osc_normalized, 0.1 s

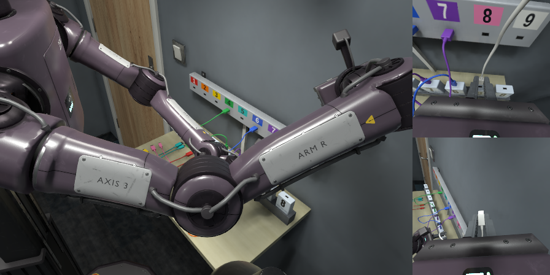R 705 -102 475, 36 81 -47, 87 -12 47, 15. L 630 -40 137, 73 33 -60, 41 -91 0, 12. Base. Camera 280 -587 796, 20 75 -63, 97 -26 0

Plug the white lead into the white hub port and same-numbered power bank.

[0.000, 0.000, 0.000, 0.000, 0.000, 0.000, 0.99, -0.001, 0.005, -0.027, 0.000, 0.000, 0.000, 1.00, 0.000, 0.000, 0.000]
